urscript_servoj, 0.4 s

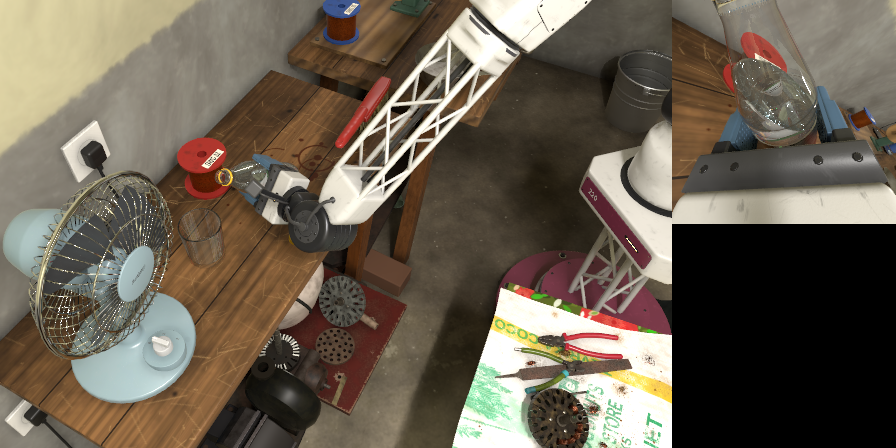R joints -4 24 33 85 -105 72 -88, 976 -108 118, 45 -89 -9, -52 -34 78, 61. Camera 1063 675 928, -19 -60 -78, -96 29 1
servoj([-0.0676, 0.4220, 0.5718, 1.4805, -1.8401, 1.2544, -1.5431])
rq_move(91)

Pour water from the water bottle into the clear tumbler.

servoj([-0.0688, 0.4793, 0.5354, 1.4423, -1.8305, 1.2754, -1.7494])
rq_move(104)
